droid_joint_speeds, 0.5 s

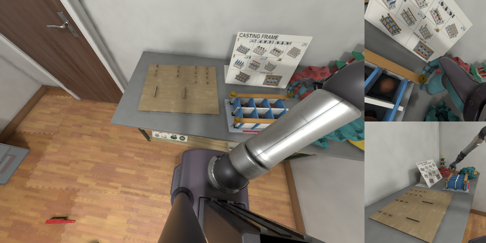R joints 46 41 -5 76 44 46 -75, 532 -391 121, 0 1 -100, 100 1 0, 21, tips 15 29 124, 24 65 125, 6 64 125, -10 43 56, -22 42 51. Torso joints 607. Base. Camera 4 159 672, 44 6 -90, 14 -99 0

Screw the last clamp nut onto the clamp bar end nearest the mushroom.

[-1.05, 0.06, -1.10, 0.22, -0.36, -0.42, 1.97, 0.94, 0.000, 0.004, -0.001, 0.000, -0.002, -0.002, 0.000, -0.004, -0.001, 0.000, 0.000, 0.000, 0.000, 0.000, 0.000, 0.000, 0.000, 0.000, 0.000]
